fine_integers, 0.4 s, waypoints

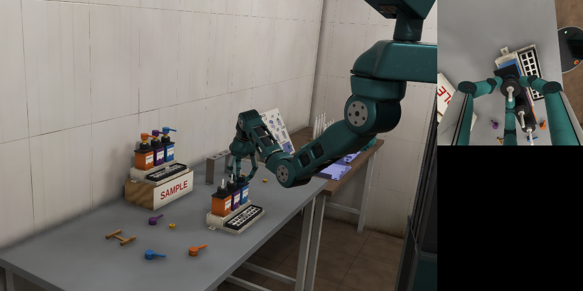R 480 -385 142, 0 0 -100, -42 91 0, 34, tips 0 -25 153, 23 13 153, -21 12 152. Base. Camera 155 1141 702, 25 -93 -28, -96 -28 6
48007,-38466,14158,-6796,30651,-13,3375,0,-2491,15260,2271,1311,15263,-2113,1220,15249,0,0,0

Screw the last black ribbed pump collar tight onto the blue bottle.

47978,-38509,14180,-3976,31174,45,1688,0,-1763,15005,1343,795,14886,-1254,715,14895,-2,0,0
